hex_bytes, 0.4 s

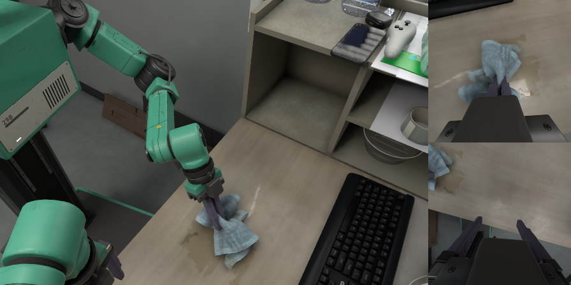R -177 556 155, 0 100 0, -37 0 -93, 80. L 17 713 374, 30 88 -36, -69 -6 -73, 6. Camera 739, 0 75 66, 100 0 0

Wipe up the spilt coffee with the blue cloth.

7FF8007FF8008008000005F1A4D72E82672B7D3EE2
